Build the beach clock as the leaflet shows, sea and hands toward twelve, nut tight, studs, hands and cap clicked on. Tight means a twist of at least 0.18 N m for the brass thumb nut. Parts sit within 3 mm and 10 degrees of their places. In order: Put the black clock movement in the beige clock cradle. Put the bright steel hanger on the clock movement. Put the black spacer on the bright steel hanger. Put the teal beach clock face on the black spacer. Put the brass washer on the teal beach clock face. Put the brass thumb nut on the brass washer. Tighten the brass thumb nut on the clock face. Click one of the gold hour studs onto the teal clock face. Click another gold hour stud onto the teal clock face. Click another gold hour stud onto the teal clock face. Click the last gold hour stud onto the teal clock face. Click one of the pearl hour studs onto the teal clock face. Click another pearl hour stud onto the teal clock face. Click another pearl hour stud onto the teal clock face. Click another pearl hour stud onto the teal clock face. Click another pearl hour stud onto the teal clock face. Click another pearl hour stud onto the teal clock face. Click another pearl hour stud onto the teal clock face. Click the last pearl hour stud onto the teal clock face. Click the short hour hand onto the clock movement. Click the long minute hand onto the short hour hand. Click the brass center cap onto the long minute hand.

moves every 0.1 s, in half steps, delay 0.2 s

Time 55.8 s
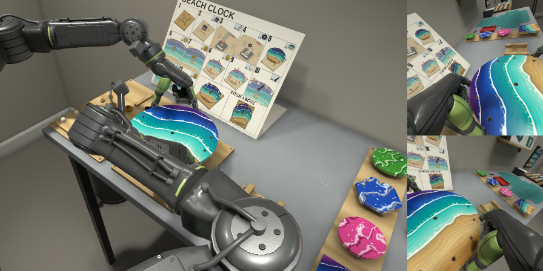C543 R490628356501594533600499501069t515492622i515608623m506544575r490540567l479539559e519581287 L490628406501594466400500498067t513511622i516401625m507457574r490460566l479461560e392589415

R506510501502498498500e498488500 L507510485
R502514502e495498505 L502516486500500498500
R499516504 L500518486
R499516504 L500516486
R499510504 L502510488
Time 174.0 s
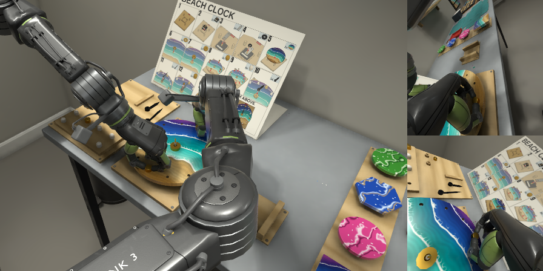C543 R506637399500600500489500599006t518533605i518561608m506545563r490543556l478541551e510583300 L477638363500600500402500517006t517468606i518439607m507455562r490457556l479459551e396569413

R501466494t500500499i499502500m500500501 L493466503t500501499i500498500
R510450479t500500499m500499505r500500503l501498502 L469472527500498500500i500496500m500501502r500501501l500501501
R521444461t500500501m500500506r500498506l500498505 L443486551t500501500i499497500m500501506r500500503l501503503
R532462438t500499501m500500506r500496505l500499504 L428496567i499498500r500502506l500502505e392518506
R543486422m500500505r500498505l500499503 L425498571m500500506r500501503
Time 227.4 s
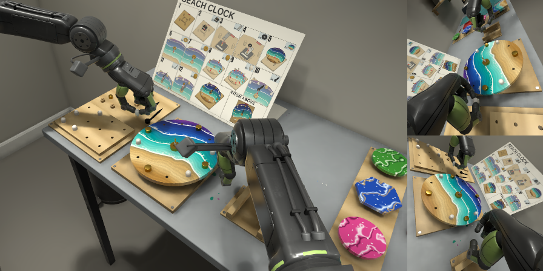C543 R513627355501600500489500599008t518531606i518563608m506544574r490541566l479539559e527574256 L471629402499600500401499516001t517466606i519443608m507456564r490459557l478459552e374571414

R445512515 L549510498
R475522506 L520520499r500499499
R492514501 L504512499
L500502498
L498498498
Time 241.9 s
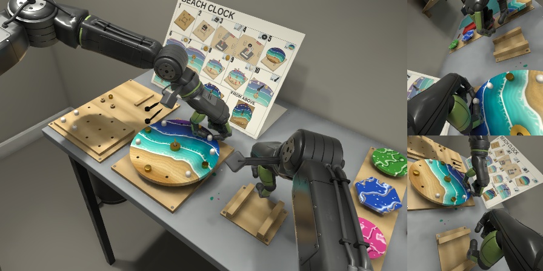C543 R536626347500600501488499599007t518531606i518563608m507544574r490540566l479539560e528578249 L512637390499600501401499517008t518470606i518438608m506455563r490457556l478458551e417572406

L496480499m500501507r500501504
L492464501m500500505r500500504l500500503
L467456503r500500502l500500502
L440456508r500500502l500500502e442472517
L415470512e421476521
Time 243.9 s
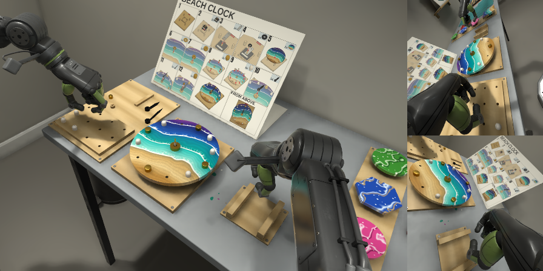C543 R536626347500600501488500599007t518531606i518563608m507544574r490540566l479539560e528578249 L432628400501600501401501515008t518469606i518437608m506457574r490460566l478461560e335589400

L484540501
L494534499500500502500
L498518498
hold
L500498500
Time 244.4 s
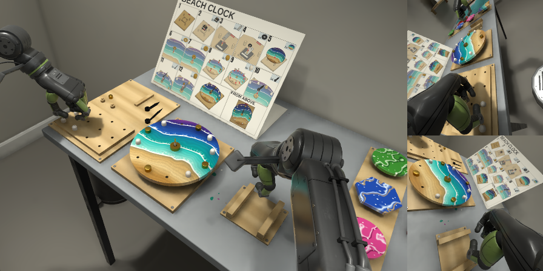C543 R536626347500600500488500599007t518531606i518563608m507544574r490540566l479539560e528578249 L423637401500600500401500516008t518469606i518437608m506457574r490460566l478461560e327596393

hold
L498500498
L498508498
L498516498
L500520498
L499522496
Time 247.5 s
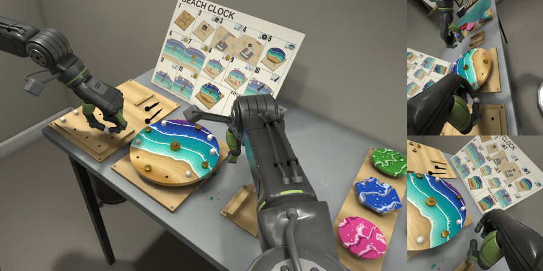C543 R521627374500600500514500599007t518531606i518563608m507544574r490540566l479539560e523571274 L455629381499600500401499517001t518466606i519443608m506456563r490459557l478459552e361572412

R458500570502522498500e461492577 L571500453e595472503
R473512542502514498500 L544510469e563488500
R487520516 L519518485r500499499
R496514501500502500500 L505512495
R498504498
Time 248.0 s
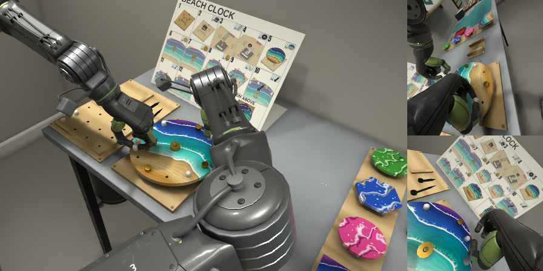C543 R513629389500600500529500596007t518531606i518563608m507544574r490540566l479539560e515570290 L469632372499600500401499516002t518466606i519443608m506455563r490458556l478458551e382566413

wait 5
L501498496
hold
hold
hold
R501506496 L498506498
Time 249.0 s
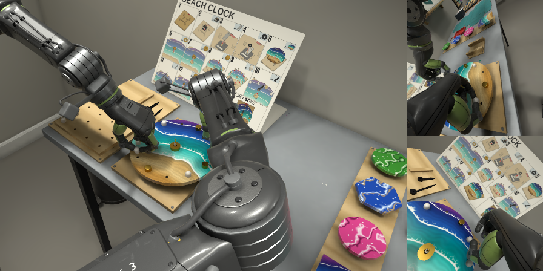C543 R512630389500600500530500595007t518531606i518563608m507544574r490540566l479539560e515570291 L470632372500600500401500516002t518466606i519443608m506455563r490457556l478458551e383566413

R503516496 L498516500
R503522496 L498518500
R500522498 L498512498
R498518498 L498506498
R498512498
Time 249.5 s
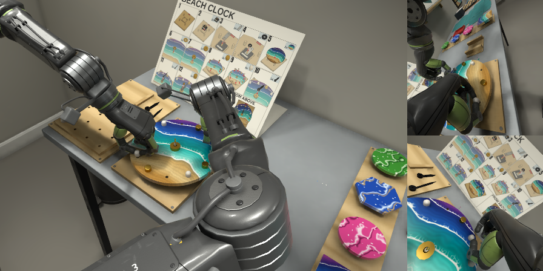C543 R513635389500600500530500595007t518531606i518563608m507544574r490540566l479539560e515573291 L470636372500600500401500516002t518466606i519443608m506455563r490457556l478458551e383568414

R499506496
hold
hold
Rt500505500i501495500
hold
Ri501495500
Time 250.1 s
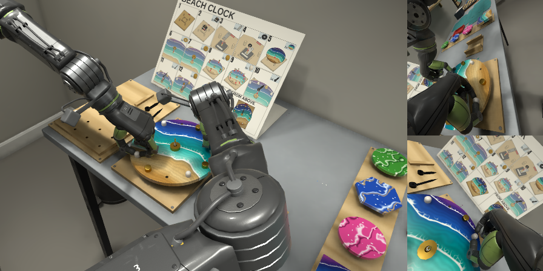C543 R513637389500600500530500595007t518531606i518563608m507544574r490540566l479539560e515574291 L469636372500600500401500516002t518466606i519443608m506455563r490457556l478458551e383568414

Ri500495500
Rt500498499i500498499l500500499
Rt500501498i500496497m500500498r500500498l500500498
Rt500502498m500500497r500500497l501500497
Rt500505498i501496498m500500497l501501497
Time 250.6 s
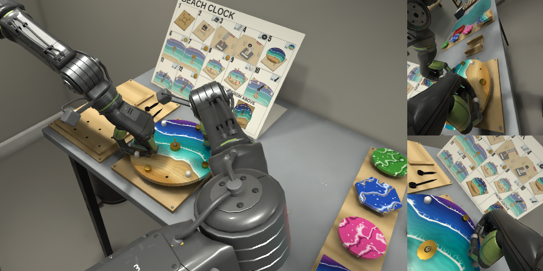C543 R513637389500600500530500595002t518534606i518558608m507544574r490540566l478539559e515574291 L469636372500600500401500516002t518466606i519443608m506455563r490457556l478458551e383568414

Rm500500497r500500497
Ri501495498m500500497r500500497l501501498
Rm500500497r500500497l500500498
Rt501505498i501493497m500500497r500500497l500500498 Lt500495498i501507497r499500501l500500501
Rt501511494i502488493m500500497r500501498l500500498 Lt501489495i502512493m500501501
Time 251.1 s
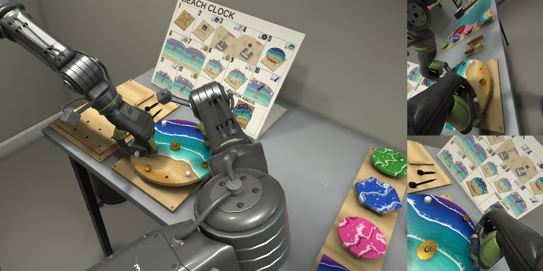C543 R513637389500600500530500595001t518535606i519558608m507544569r490540561l479540555e515574291 L469636372500600500401500516002t518466606i519443608m506455563r490457556l478458551e383568414

Rt502517491i503483489m500500497r500501498l500501498 Lt502483491i503517489
Rt502517490i504483488l500501498 L500502498
R498500498t502518490i504482488m500501498r499501498 L500504498t502482490i504518488m500499499
R500504498l500501499 L499508496r500499499
R500508498l500501499 L499510496l501500499
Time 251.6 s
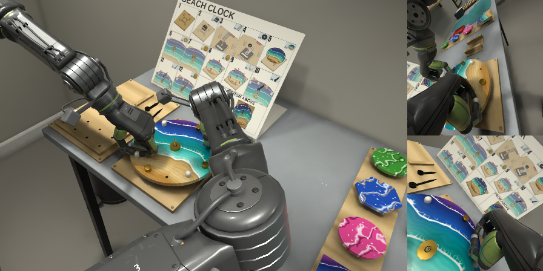C543 R513637389500600500530500595001t517535606i519558608m507544564r491541558l479541552e515574291 L469637372500600500401499516001t518465606i519443608m506456564r489458557l478458552e383569414

R501512496m500500499r500501499 L498510498
R501518496 L498516498
R501522496 L498520498
R499524496 L498520500
L498520500
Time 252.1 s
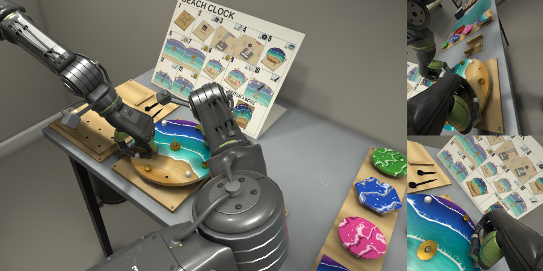C543 R513637389501600501530499595001t517535605i518558608m507545563r490542557l478542551e515575291 L470638372501600500401501516002t517465605i518443608m506455563r490457556l478458551e383569414

hold
hold
R501516496 L498514500
R501510496t502513494i503485492r500501499 L498508500t502486493i503514492
R501504496t501505498i501495498r500501500 L498502498t501495498i501505498
R501498496t500499500i500501500r500499500 L498496498t500501500i500499500
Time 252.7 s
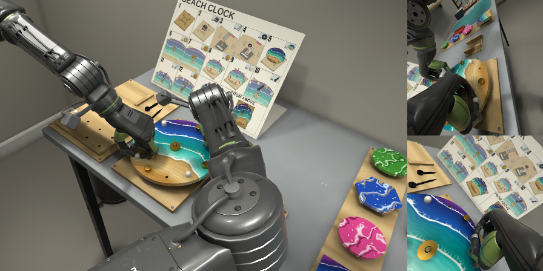C543 R513637390500600501530499595001t517535605i518558608m507545563r490542556l478542551e515575291 L470638372500600500401500516002t517465605i518443608m506455563r490457556l478458551e383569414

R501498496500500500500t500496501i500503500r500499500 L498496498t500504501i500497500
R499496496t500496500i500504500 L498494498t500501500i500499500
R499482496 L498478498t500502500i500498500
R501466494t500499500i499503500m500499503r500499502l500499502e499478496 L491464503t500501499i499498500e483482495
R507452481m500499507r500499506l501498503 L467470525t500501500i499496500m500501503r500501502l500501501e448494497
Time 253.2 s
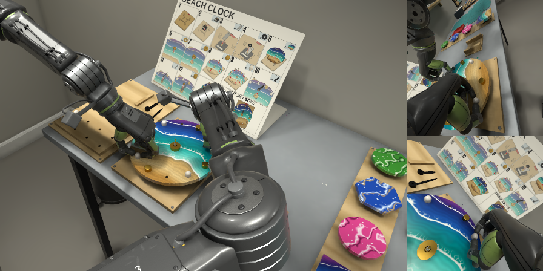C543 R513636389500600500530500595007t517531605i518562608m507545563r490542556l478542551e516574291 L469636372499600500401499516005t517468606i518441608m506455563r490457556l478458551e383569414

R518446464t500500501m500499509l501498506 L441484551m500501506r500500504l500502505e409518497
R530462440l500500504 L424494565t501501501r500501505l500501504e390536492
R539484421i500500499m499500504r500500502l500500503 L420498568m500500506r501503505l501502504e387546483
R547496414m499500503r500500502l500500502 L420500568m500500505r500503504l501501504e395548475
R547500414r500500502 L420498568m500501505r500502503l501501504
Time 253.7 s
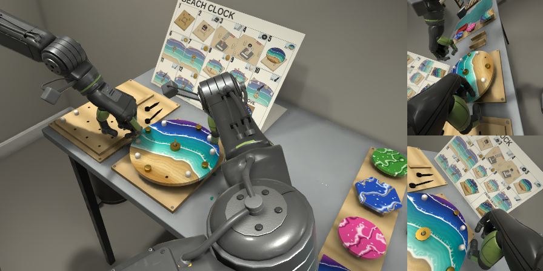C543 R519626378501600500530499595007t517531606i518564608m507543572r490541562l478540557e520567278 L454632386500600500401500516008t518469606i518437608m506456569r490459561l478460555e358574411

R545498414r500500502 L420498570r500500502
R544498416r500500502l500500501 L419498572500498502500r500500502
R541498422i500499500e510502425 L419498572l500500501
R536498429l500499501e505498436 L422498570
R527498448e502502450 L427502563r500499501
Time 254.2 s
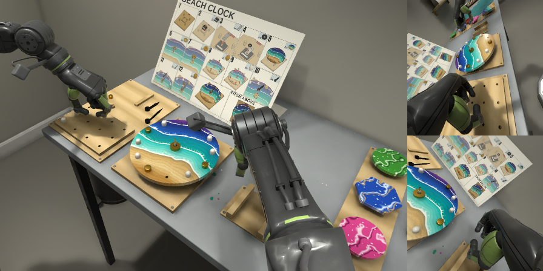C543 R532626355501600500530499595007t517531606i518564608m506543574r490541566l478540559e526569255 L432632405501600500401501515008t518470606i518437608m506457574r490460565l479461559e335589401

R518500464 L439506553
R507500483 L464516533
R503500494 L486526512
L498518502
R500498498 L500504498
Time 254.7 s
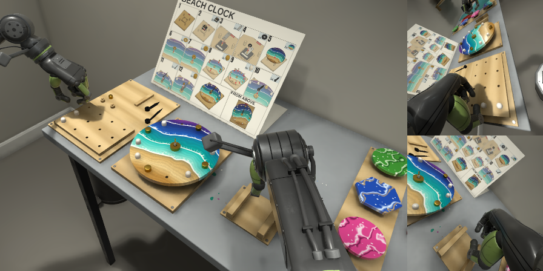C543 R536626347501600500530500595007t517531606i518563608m506543574r490541566l478539560e526569248 L419636417500600500401500516008t518470606i518437608m506457574r490460566l478461560e328595394

hold
hold
hold
L500508498
L500518498
L498522498
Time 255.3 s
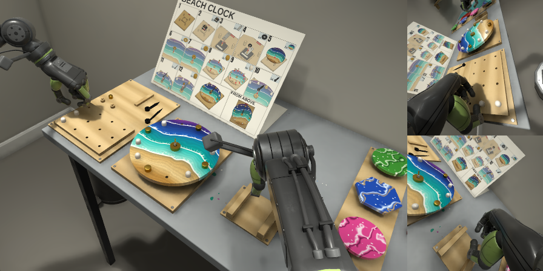C543 R536626347500600500530500595007t517531606i518563608m506543574r490541566l478539560e526569248 L419638417500600500401500515008t518470606i518437608m506457574r490460566l478461560e328595394

L499520496
L499518496
L500514498
L500508498
hold
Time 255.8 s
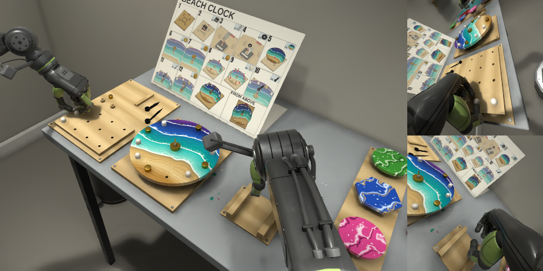C543 R536626347500600500530500595007t517531606i518563608m506543574r490541566l478539560e526569248 L419644417500600500401500515008t518470606i518437608m506457574r490460566l478461560e328595394

hold
Lt500495500i501505500
hold
Li501506500
Lt500499500i501506499
Lt500501499i500502498
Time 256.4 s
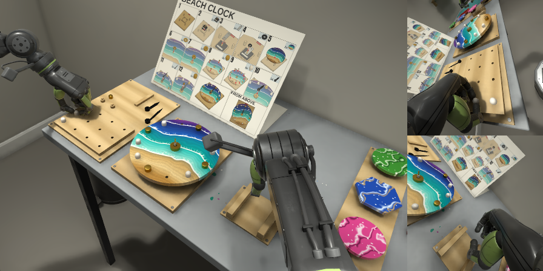C543 R536626347500600500530500595007t517531606i518563608m506543574r490541566l478539560e526569248 L419644417500600500401500515002t518466606i518440608m506457574r490460566l478461560e328595394

Lt500498498i500503497m500500498r500500497l500499498
L498496498t500496497m500500497l501500497
L498482498t501495498i501504499m500500497r500500497l501499497
L501462496m500500497r500500497l501499497
L508438491m500500497r500500497
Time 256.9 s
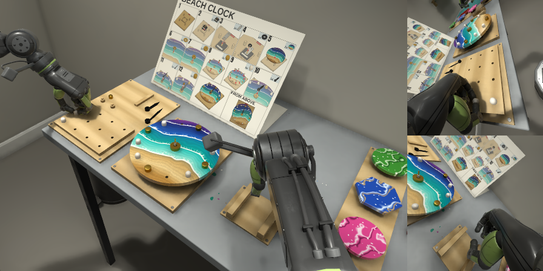C543 R536626347500600500530500595007t517531606i518563608m506543574r490541566l478539560e526569248 L419644417500600500401500515001t518466605i518442607m506457572r490460563l479461557e328595394

L519426483500498500500t500496499i501505498m500500497r500500497l500500498
L543446462500494500500m500500497r500500497l500500498
L566474442500492500500
L576490433500492500500t500495498m500500497r500499497l500499498
L578496432500492500500
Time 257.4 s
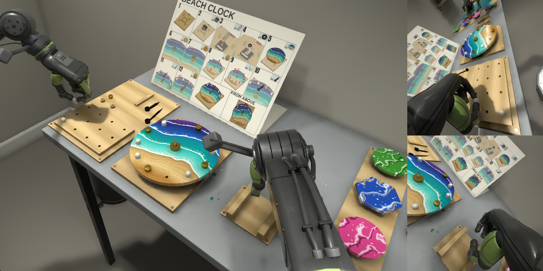C543 R536626347501600500530500595007t517531606i518563608m506543574r490541566l478539560e526569248 L426630411500600500401500513001t518466606i519443608m507457567r490460559l479460554e333590399

L578498430500492500500
L576498430500492498500m500499498r499499499l500499499e575444537
L576498430500492498500e586440534
L576496431500492498500e594444530
L576498430500492498500m500499499r500499499l500500499e606448524
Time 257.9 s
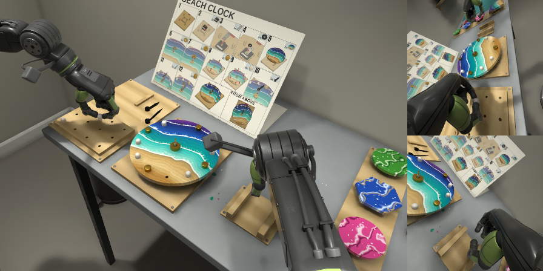C543 R536627347500600500530500595007t517531606i518563608m506543574r490541566l478539560e526569248 L447629393499600500400499505001t518466606i519443608m507456564r490458557l478458552e352577409

L578498430500492498500e615450515
L576498430500492498500
L576498430500492498500
L576496431500490498500
L574498433500490500500e617474477
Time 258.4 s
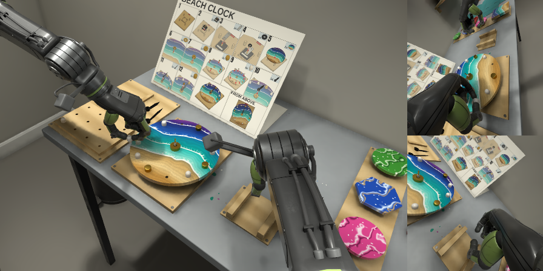C543 R536627347500600500530500595007t517531606i518563608m506543574r490541566l478539560e526569248 L468630375499600501400499498002t518466606i519443608m507455563r490457556l478458551e384564413

L569498436498492500500e606480471
L560498443500494498500e588490472
L536510465e556502481
L512518486
L500512498
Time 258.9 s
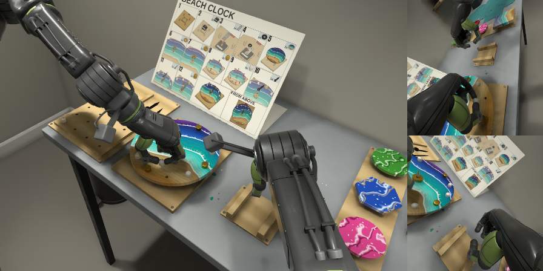C543 R536627347500600500530500595007t517531606i518563608m506543574r490541566l478539560e526569248 L487630358499600501400499491002t518466606i519443608m507455563r490457556l478458551e410560406

hold
hold
hold
hold
hold
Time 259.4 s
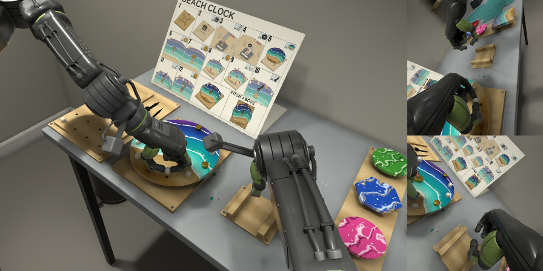C543 R536626347500600500530500595007t517531606i518563608m506543574r490541566l478539560e526569248 L488632358500600501400500491002t518466606i519443608m507455563r490457556l478458551e411561406

L496498501
hold
L498498502
hold
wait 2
L496508501
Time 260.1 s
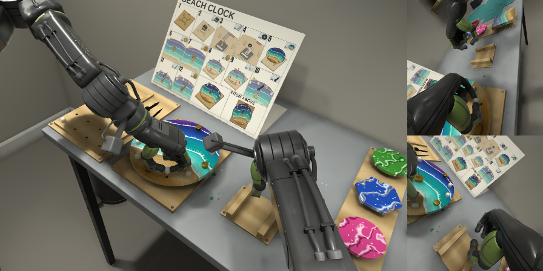C543 R536626347500600500530500595007t517531606i518563608m506543574r490541566l478539560e526569248 L488632358500600501400500491002t518466606i519443608m506455563r490457556l478458551e411561406

L494516501
L494518499
L496514499
hold
L498500500t501495498
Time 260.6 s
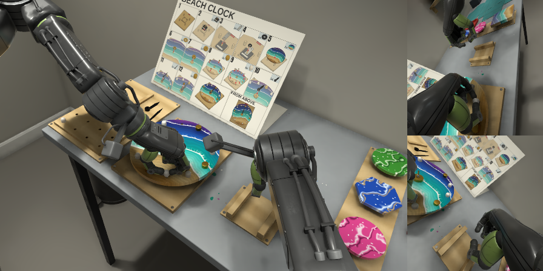C543 R536626347500600500530500595007t517531606i518563608m506543574r490541566l478539560e526569248 L487636358500600501400500491002t518466606i519443608m507455563r490457556l478458551e411564407

hold
hold
L498500500
L498504500t501497499i500504498
Lt500499499i500501499
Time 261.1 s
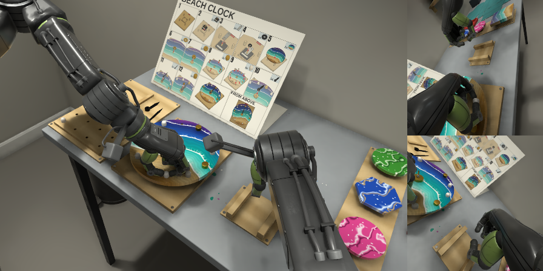C543 R536626347500600500530500595007t517531606i518563608m506543574r490541566l478539560e526569248 L487636358500600501400500491002t518466606i519443608m507455563r490457556l478458551e411564407

Lt500501500i500499500
L498498500t500504501i500497500
Lt500505501i500496500
hold
Lt500500499i500497500m500501504r500500503l501501503
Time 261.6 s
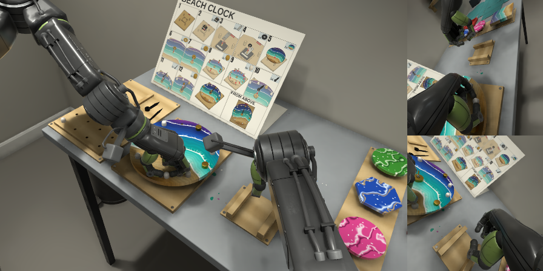C543 R536626347500600500530500595007t517531606i518563608m506543574r490541566l478539560e526569248 L487637358500600501400500491007t518469607i519440608m507455563r490457556l478458551e411565407

Lt499499499i499498499m500501506r500501504l500501503
L498496500m500500506r500502507l501502506
L496480499m500500506l500501504
L491466505m500500505r500500504l500500503
L464472524500502500500m500501504r500500502l500500502e449484514
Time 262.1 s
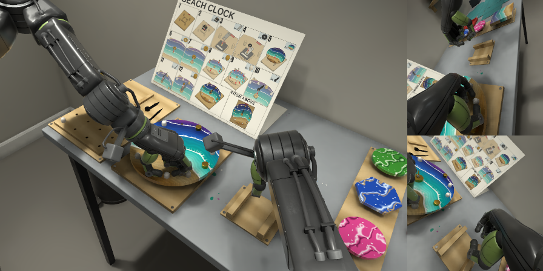C543 R536627347500600500530500595007t517531606i518563608m506543574r490541566l478539560e526569248 L487636358500600500400500491008t518470606i518437607m507456569r490459562l478460556e411564407

L434486544500506500500m500500502r500500502e413496526
L416494557498508500500m500500502e388508528
L409498560500508500500r500500502l501500501
L409498560500508500500
L411500562500508502500
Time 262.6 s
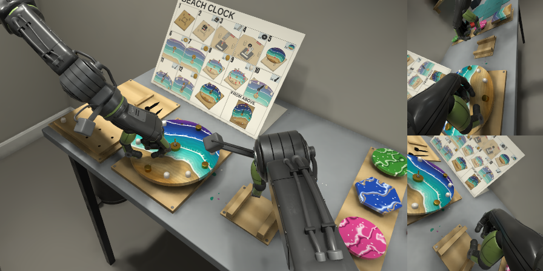C543 R536626347500600500530500595007t517531606i518563608m506543574r490541566l478539560e526569248 L470632370500600500400500496008t517470606i518436607m507456574r490459565l478460558e386564412

L411498560500508502500l500501501
L411498558500508502500
L411498558502508502500
L409498560502510502500
L409498560500510502500
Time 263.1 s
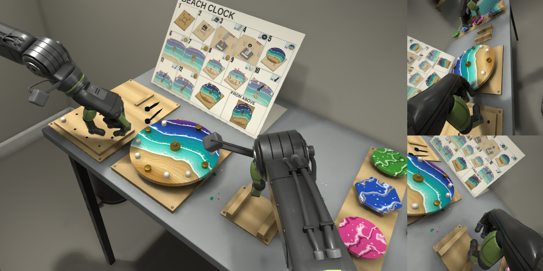C543 R536626347500600500530500595007t517531606i518563608m506543574r490541566l478539560e526569248 L446632386500600500400500504008t517470606i518436607m507456574r490459566l479461560e349579409

L411498558500508502500
L411498558500508502500e431568442
L411498558500508502500e446564445
L421502552500508502500e461550453
L436508542502508502500e473532465
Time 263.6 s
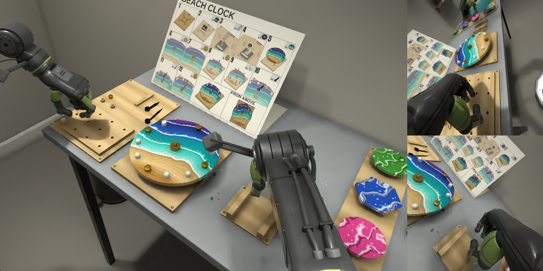C543 R536626347500600500530500595007t517531606i518563608m506543574r490541566l478539560e526569248 L422632402501600500401501512008t517470606i518436607m507456574r490459566l478461560e327598393

L461518526e487516480
L484526510e495506491
L498518502
hold
hold
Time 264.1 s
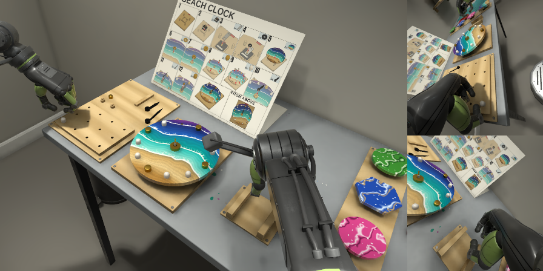C543 R536627347500600500530500595007t517531606i518563608m506543574r490541566l478539560e526569248 L413637409500600500401500515008t517470606i518436607m507456574r490459566l478461560e322603387

hold
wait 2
L501496494
hold
hold
L500498498
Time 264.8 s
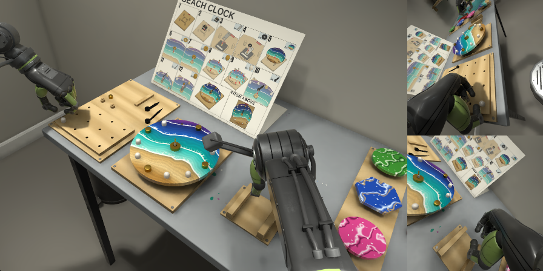C543 R536626347500600500530500595007t517531606i518563608m506543574r490541566l478539560e526569248 L413637408500600500401500515008t517470606i518436607m507456574r490459566l478461560e323603387

hold
L500500498
L500508498
L498516498
L498520498
L498522498
L498520498
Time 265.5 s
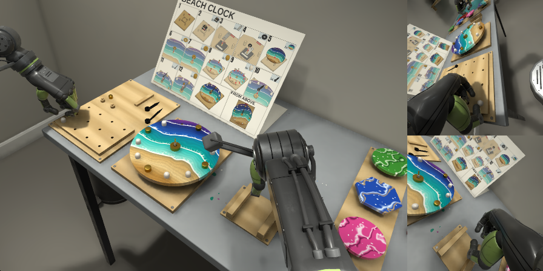C543 R536626347500600500530500595007t517531606i518563608m506543574r490541566l478539560e526569248 L413640409500600500401500515008t517470606i518436607m507456574r490459566l478461560e322603386

L500514498
L500508498
hold
hold
L500496498t500495500i500505500
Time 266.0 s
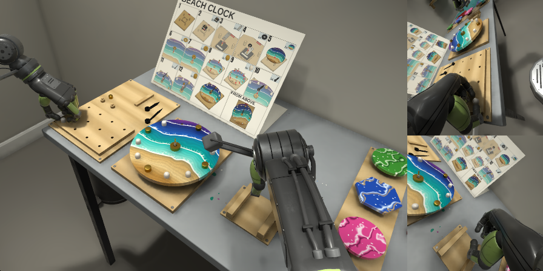C543 R536626347500600500530500595007t517531606i518563608m506543574r490541566l478539560e526569248 L413644409500600500401500515008t517470606i518436607m507456574r490459566l478461560e322603386

hold
hold
Li501505500
Lt500502499i500501499
Lt501499498i501503498m500500497r500500498l500499498
L500496498t501498498i501503498r500500497l501500497
